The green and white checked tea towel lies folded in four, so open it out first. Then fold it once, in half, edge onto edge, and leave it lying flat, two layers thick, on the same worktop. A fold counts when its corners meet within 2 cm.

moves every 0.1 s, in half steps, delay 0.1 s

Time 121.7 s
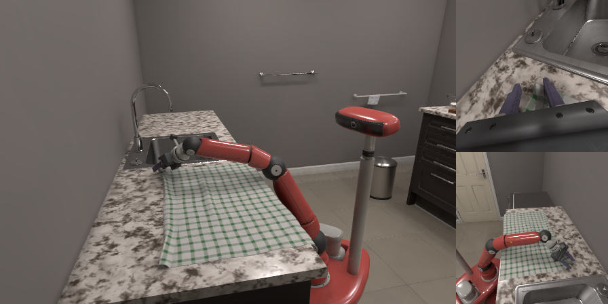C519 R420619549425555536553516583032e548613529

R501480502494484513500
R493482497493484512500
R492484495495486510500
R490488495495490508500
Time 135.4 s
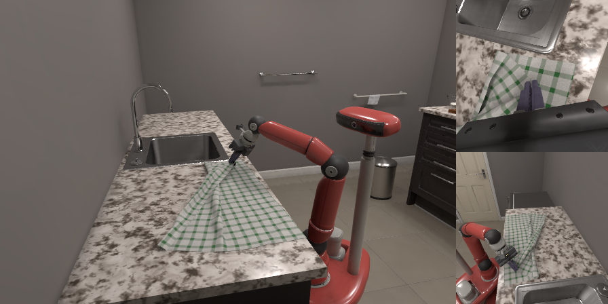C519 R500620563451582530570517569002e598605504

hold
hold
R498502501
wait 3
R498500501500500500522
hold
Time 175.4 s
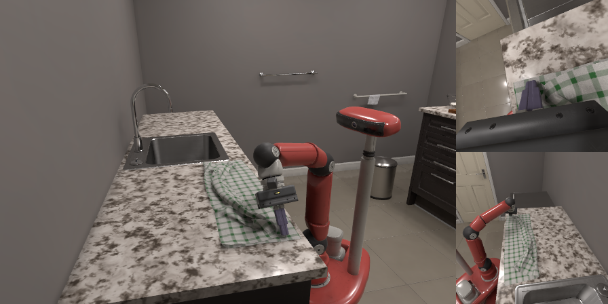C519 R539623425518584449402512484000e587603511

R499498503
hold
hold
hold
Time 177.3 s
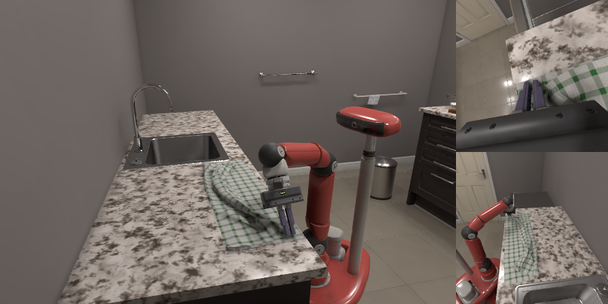C519 R542621424518584449402512485006e589603511

R476472499497494507500
R465486497497492514540
R461500494496492517539
R466508496497492514500
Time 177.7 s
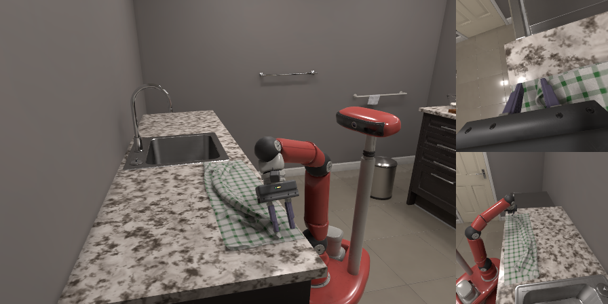C519 R537618423515585449402505480043e584603510

R480506499
R491502501499498503500
hold
hold
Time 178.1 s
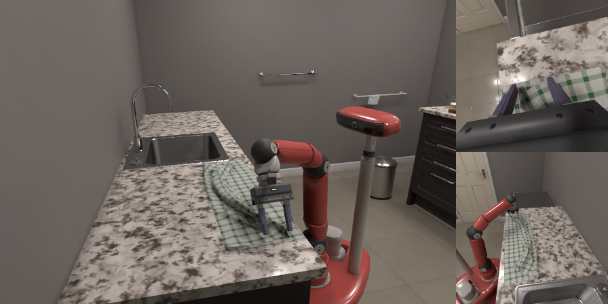C519 R533619422512585449403500477060e582603510

hold
R500500507
R498502511
R496504512
R494506506
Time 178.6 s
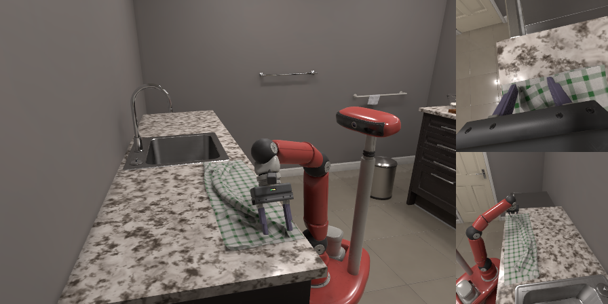C519 R533620423512585448403500477060e583603510

R493508500
R492508498
R492508498
R493508500
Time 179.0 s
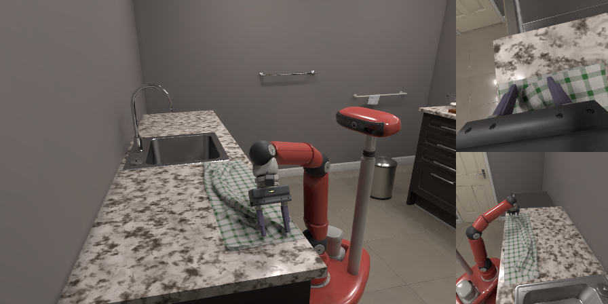C519 R532621423512585449403500477060e582603510

R496506500
R498506501
R499506503
R499506503
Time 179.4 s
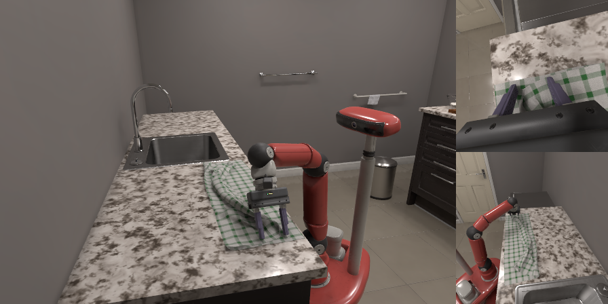C519 R531623422512585448403500477060e582603510

R498498501
R499498503
hold
hold
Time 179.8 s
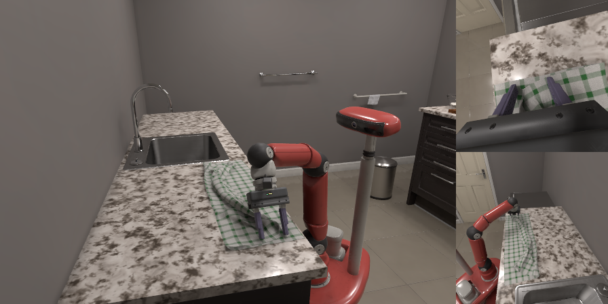C519 R531623422513585449403501477060e582603510

hold
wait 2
R501502502499500498500
R504502502499504498500
R506502501500508500508
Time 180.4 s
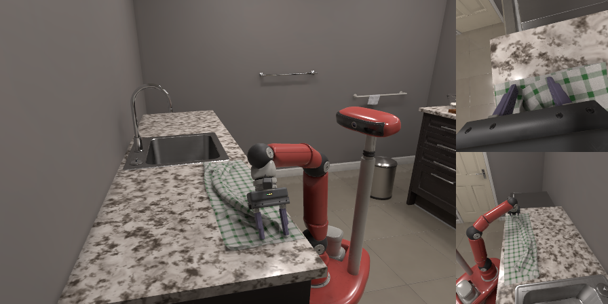C519 R531623422513584448403501477060e582603510

R510502501499508503500
R512502500499508503511
R510502501501508502500
R510502501501506502508
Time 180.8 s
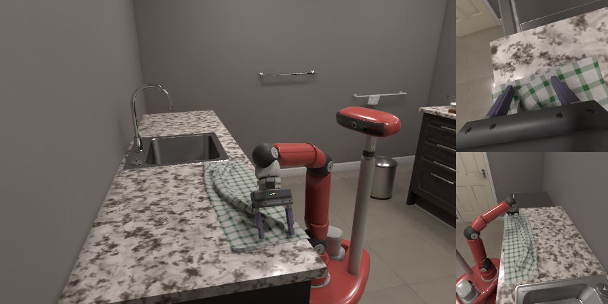C519 R533623422509585447401500484076e586603511

R510502501500506500500
R512502500500504500509
R510502501501504502500
R510502501499504503508
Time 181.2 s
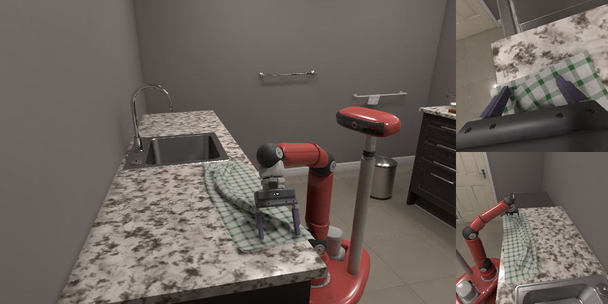C519 R535623422507585447401500487093e589603511

hold
hold
hold
hold
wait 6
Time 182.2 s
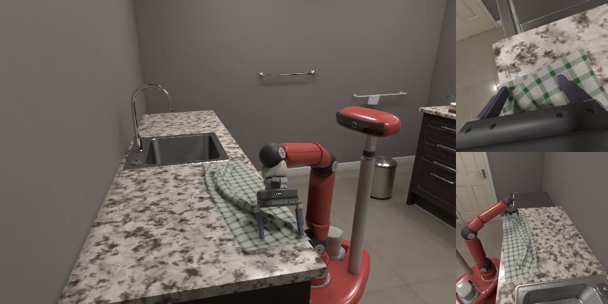C519 R536623422506584447401500488101e590603511

hold
R498502501500500500500
R498502501502500499500
R497502499502500496500
R486502500
R474502500
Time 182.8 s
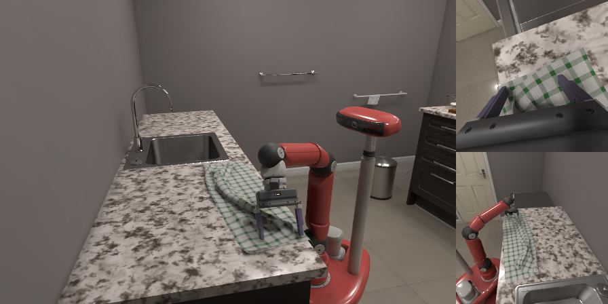C519 R535623422508585448401502488101e588603511

R467502500
R466500498
R465502497
R466502498
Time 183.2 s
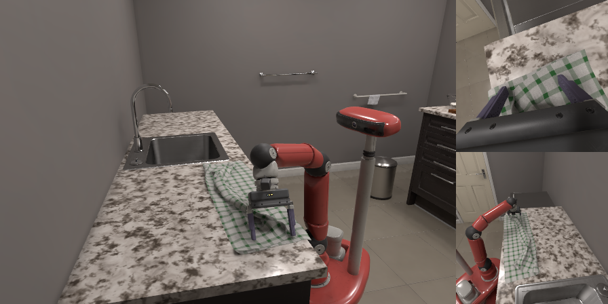C519 R529623421508585448401502488101e583603510

R466500498
R467500497
R480502499
hold
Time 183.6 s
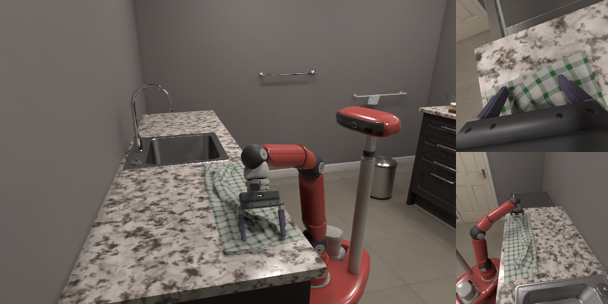C519 R523623421508585448401502488101e577604509

R498500501
hold
hold
hold
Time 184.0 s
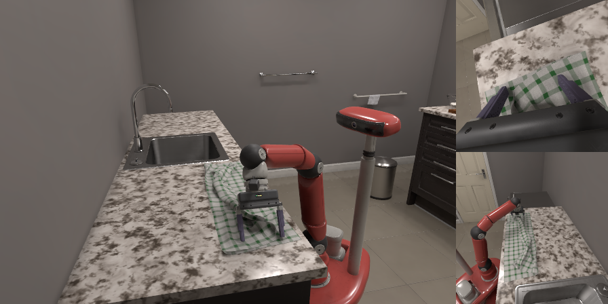C519 R523623420508585448401502488101e576604509

hold
R501498502500500507500
R501496502499500513500
R507496503498500511500
R509498503499500506489
R514500503499498503500
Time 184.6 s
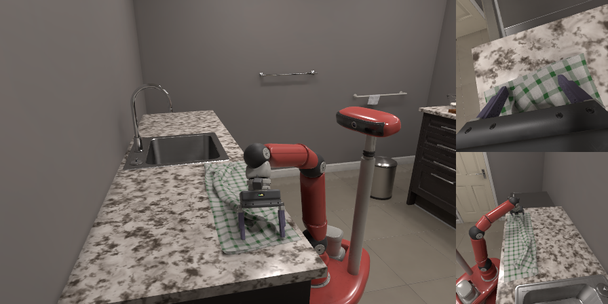C519 R523622420503585447401497488101e579604509

R514500503499498503481
R512500504499498503500
R511500502499498503489
R514500503499498503500
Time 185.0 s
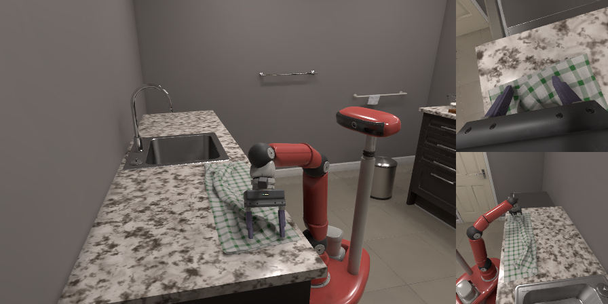C519 R526622421502585447401495487072e583603510

R511500502501498502489
R507504503502498489500
R501506502502498477500
R497506502503500482500
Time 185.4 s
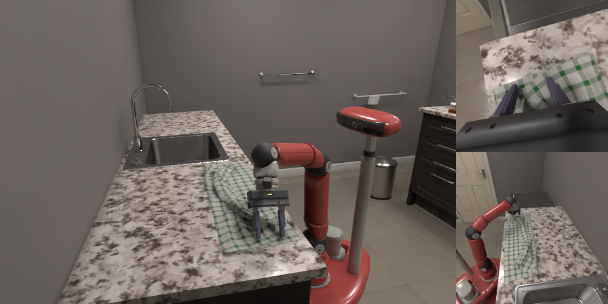C519 R528623421505585447401497486057e583603510

R499502503
R504502502500502500500
R506502501500504500508
R508502502501506502500
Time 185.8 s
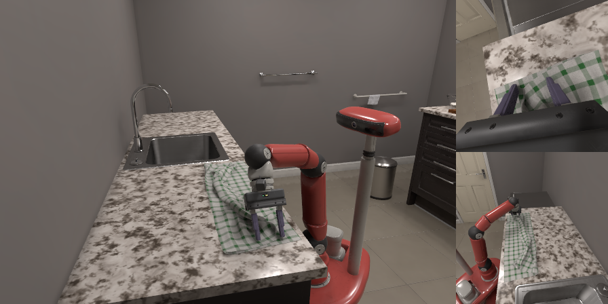C519 R528623421511585448401505486058e579604509

R507502500501506502512
R506502501500504500500
hold
hold
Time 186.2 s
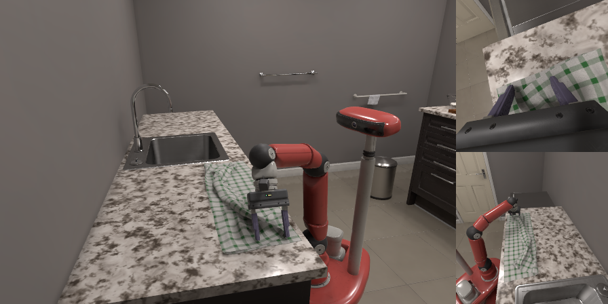C519 R530623421508585448401503490072e582603510

hold
R491476501500500500508
R479454497500500500513
R460458490496494500500
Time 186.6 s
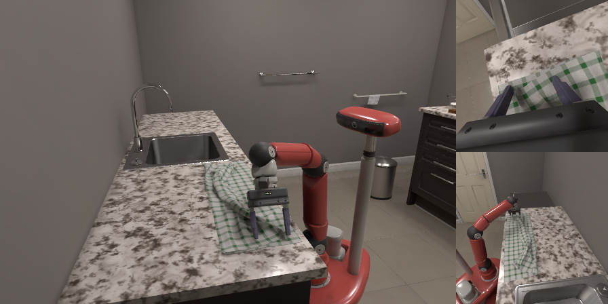C519 R528619420508585448401503490085e578604509

R447478484493486500504
R438492481491482501500
R435500480489482502503
R447518484492488503500
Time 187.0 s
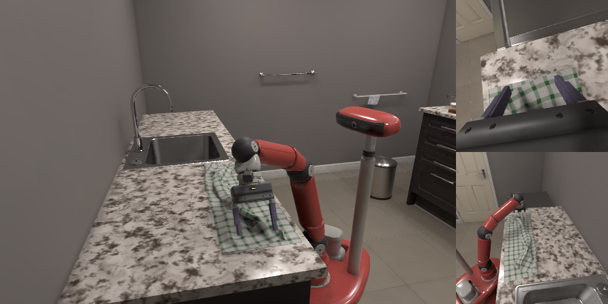C519 R515616416513582444402502479092e562607504

R461534492496494500500
R479526497498498501500
hold
R501500502
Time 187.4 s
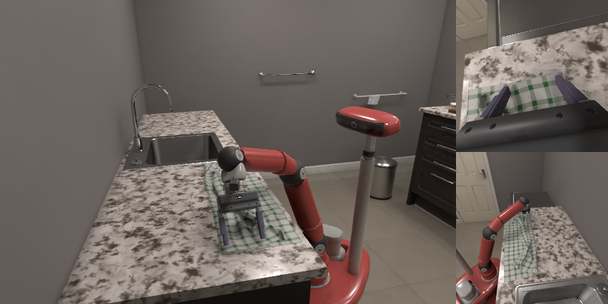C519 R510621415515581443403500476092e559609504

hold
hold
hold
R501502502
R501508502
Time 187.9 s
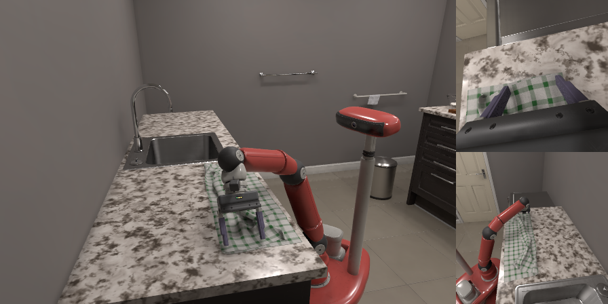C519 R510621415514581443403500476092e559608504

R501510502
R501510502
R501510502
R501498502
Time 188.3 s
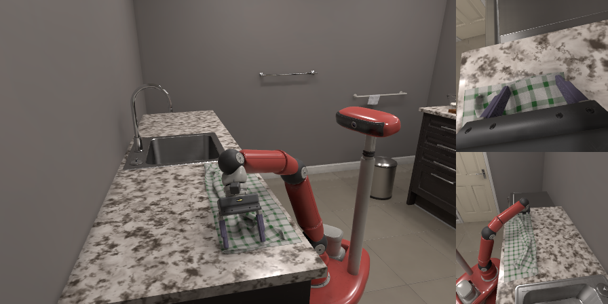C519 R510623415514581443403500476092e560608505

hold
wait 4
R499500503
hold
R504502502
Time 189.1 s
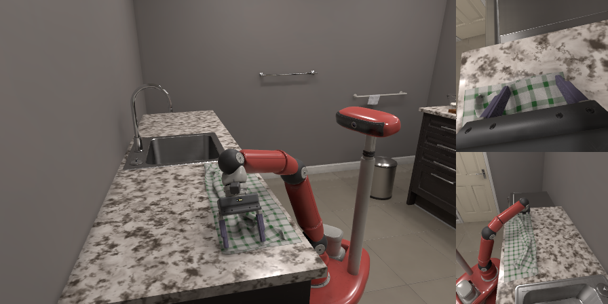C519 R510623415514581443403500476092e560608504

R522502505
R545502507
R556502506
R558502505
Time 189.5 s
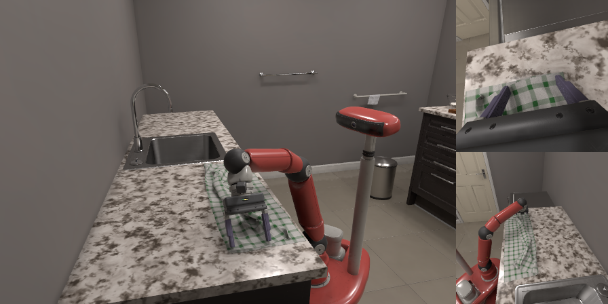C519 R516623415514581443403500476092e564607506

R556502506
R558502508
R558502508
R552502507
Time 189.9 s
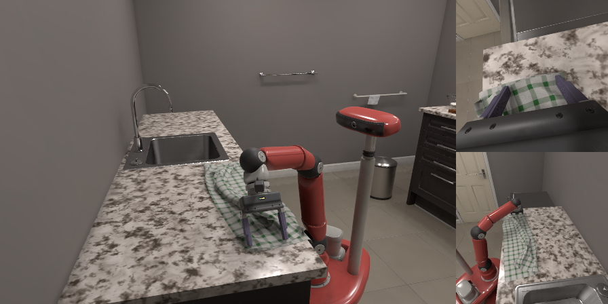C519 R527623417514581443403500476092e576604509

R534502504
hold
R503502501
hold
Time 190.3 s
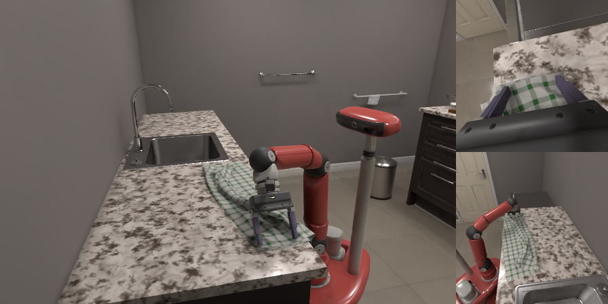C519 R533623417514581443403500476092e582603510

hold
hold
hold
hold
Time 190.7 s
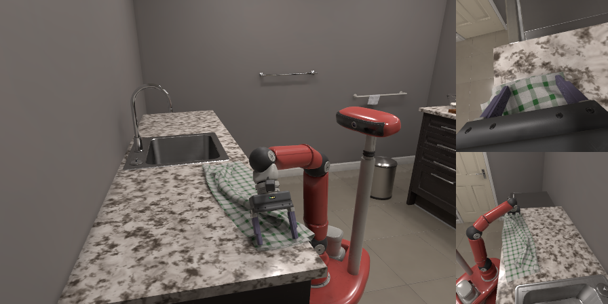C519 R533623417514581443403500476092e582603510

hold
hold
hold
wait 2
R500464507500498500490
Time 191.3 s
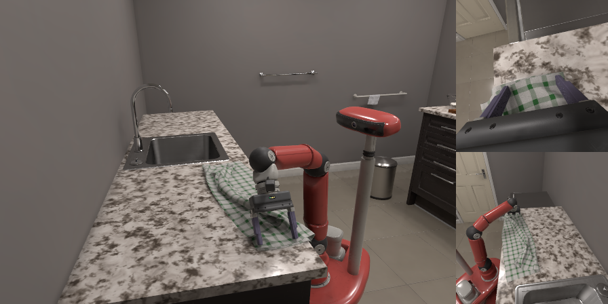C519 R533623417514581443403500476092e582603510

R497428518500498500490
R488422541502500503482
R479440563507500507483
R473456579510500512500
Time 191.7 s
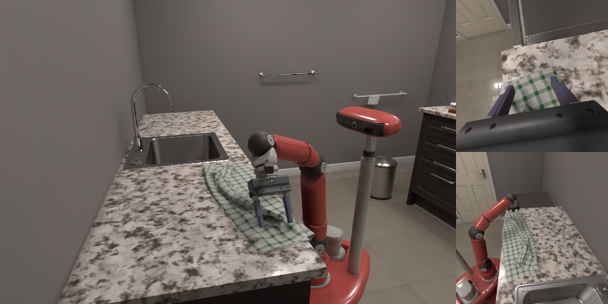C519 R531610425512583445403498476065e578604509

R470464586510500512492
R469466589510498512500
R469466592511498514493
R469472592511500514500
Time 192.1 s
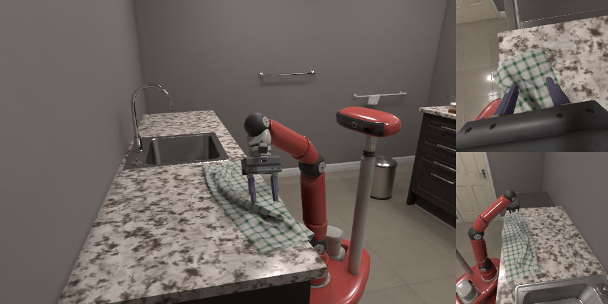C519 R524602443504587452404490474050e578604511

R471478592510500512500
R472492594510498512500
R472502594510498512496
R474510596510500512500
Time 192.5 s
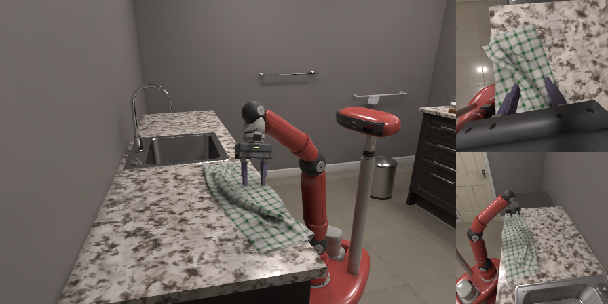C519 R519600460497590457405484473046e580603512

R474512596508500512500
R475512597508500512500
R475512597510500512496
R474512596510498512500
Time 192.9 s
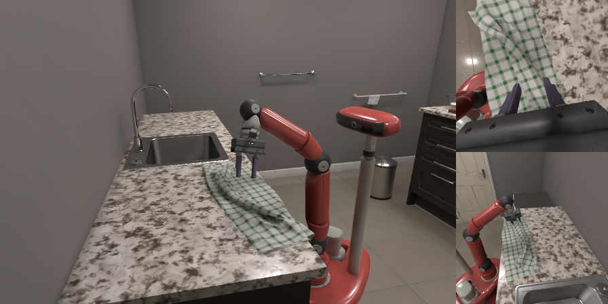C519 R512603482488592464407477471042e586603515

R474514596510498512500
R474514596509500511500
R476512589509500511500
R485506557507500507500
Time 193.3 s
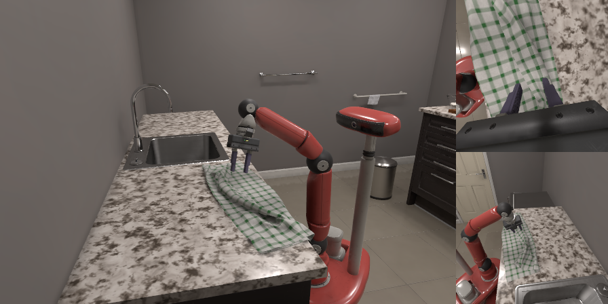C519 R508605500482593469409472469042e588603515

R495502522504500502497
R498500501502500499497
R499500498500500500500
hold
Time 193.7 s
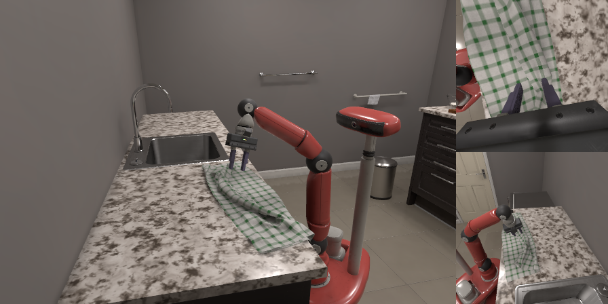C519 R506606505480594471410471468039e587603516

hold
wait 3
R499500498
hold
hold
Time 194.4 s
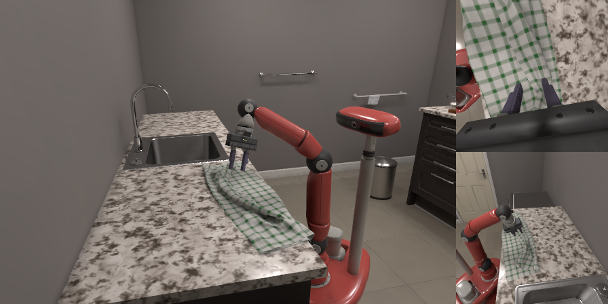C519 R506606504480593471410470468039e587603516

hold
R479514490516498499510
R458530479531494499520
R447538473538492497500
R452536476536492496505
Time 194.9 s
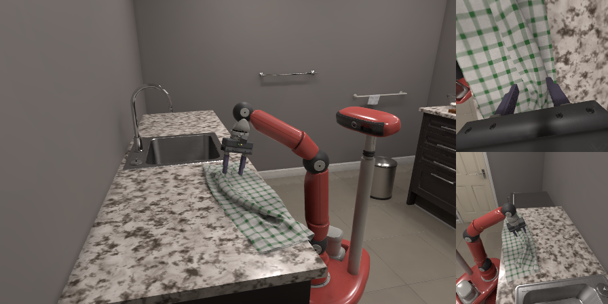C519 R501610501481597483411476462059e584603516

R465538482531494492500
R480542491524496489500
R493548500519498485500
R500546504514500484495
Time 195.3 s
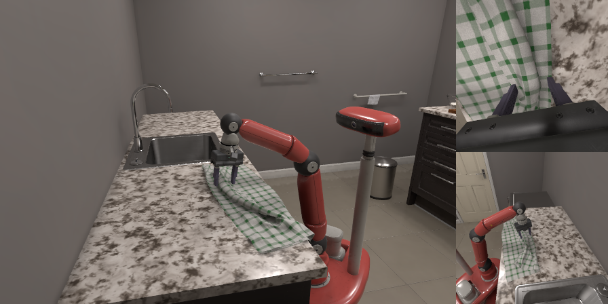C519 R494618498487599503411490455061e575604514

R513528509508502490500
R525510513502502496496
R533498514500502500500
R531498515500504500495
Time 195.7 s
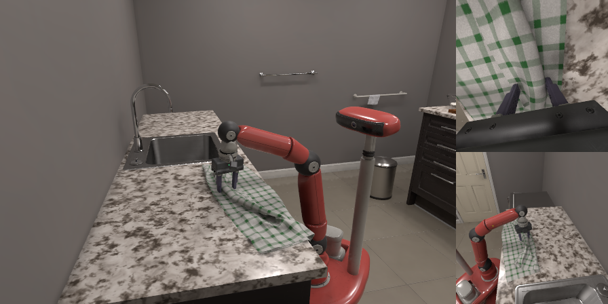C519 R497624500494599509411498455052e576604514

R530498514500504500496
R530500514500502500497
R530500514500502500500
R529500512
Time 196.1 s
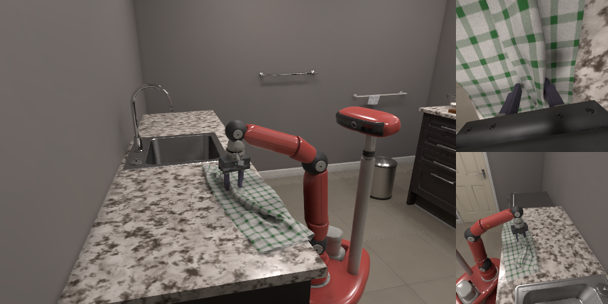C519 R504624503494599509409498458044e584603515

R518500510
hold
hold
hold
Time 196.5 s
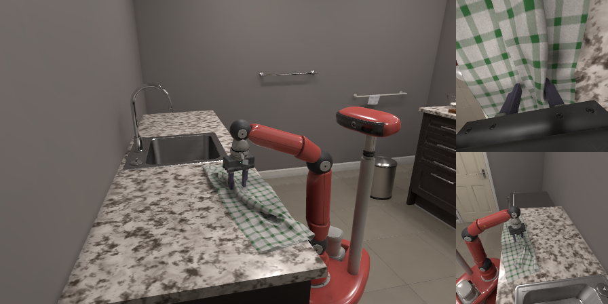C519 R506624504494599509409498458044e587603515

R500498500
hold
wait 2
R497464499495500508505
R493432504494500516493
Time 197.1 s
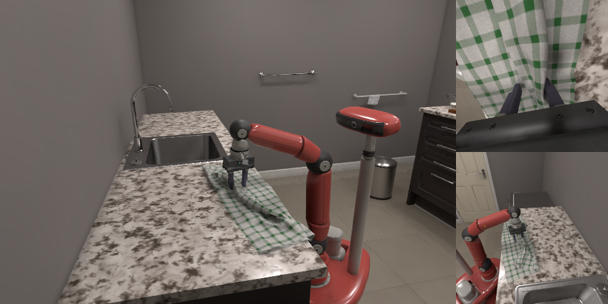C519 R506621504492599508409496458045e587603515

R496436524495502515500
R501464547498504508473
R506488568502506503500
R507506577504506500486e517500496
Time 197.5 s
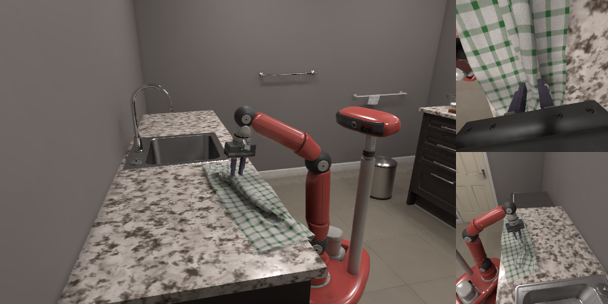C519 R506612510485599506409488460018e586603515

R502524573506504494500
R495534563506504491492
R489542553507504488500
R489542545506506487500
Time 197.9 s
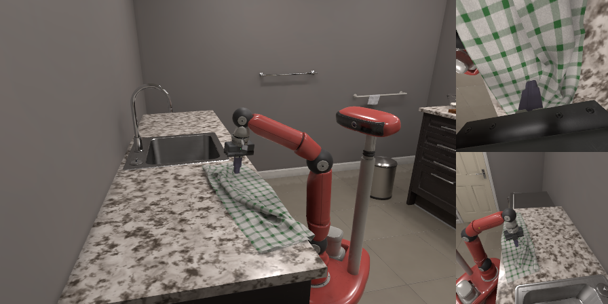C519 R506617524489599510408494462000e588603515

R491526527
R497510509
hold
hold
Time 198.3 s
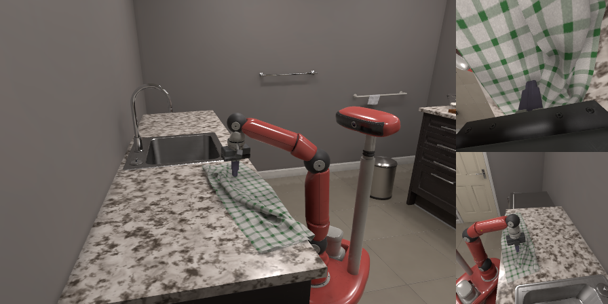C519 R504622529494599512407499464000e585603516

hold
R500504500
R500508500
R500510500
R500512500
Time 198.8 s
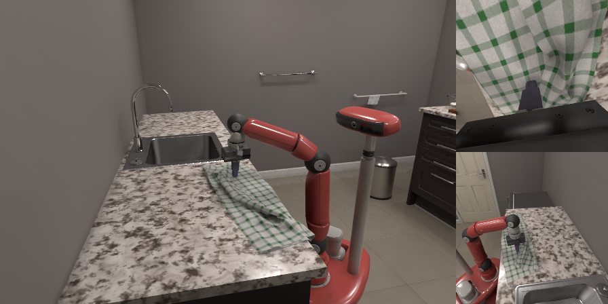C519 R504623529494599512407499464000e586603516

R500512500
R500510500
R500500500
hold
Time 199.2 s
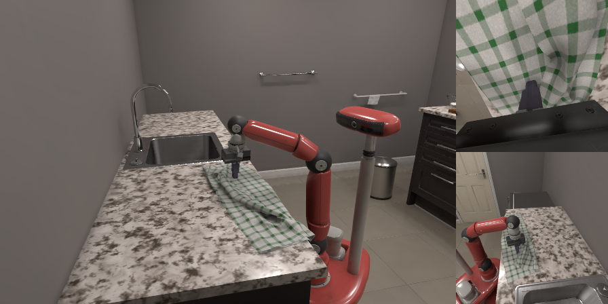C519 R504625529494599513407499464000e587603516

hold
hold
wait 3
R501502502
R518502505502504499500
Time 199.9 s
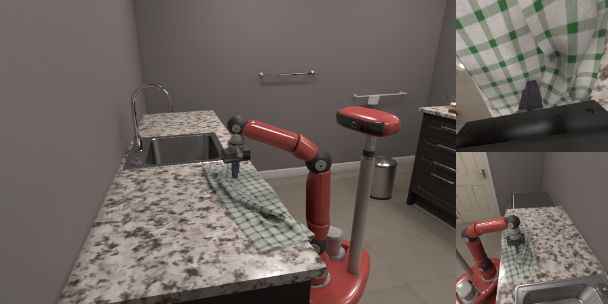C519 R504625529494599512407499464000e587603516

R535502511502506499500
R545502514500506500500
R546502513500508500500
R546502513500508500500
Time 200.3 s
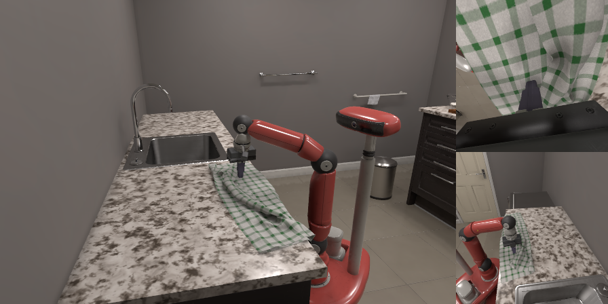C519 R512625531495599513405499469000e594603514

R546502513500508500500
R545502514499506498500
R541502512499506498500
R526502507
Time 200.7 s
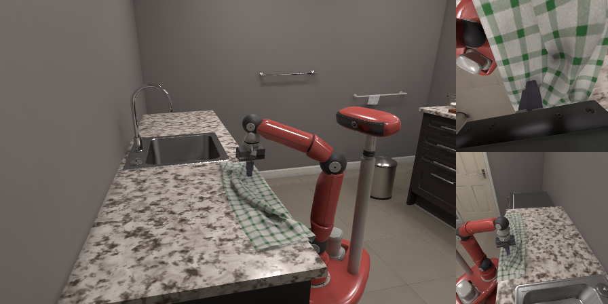C519 R522625534496599513404499473000e601604513

R509502503502502499500
R501502502
hold
hold
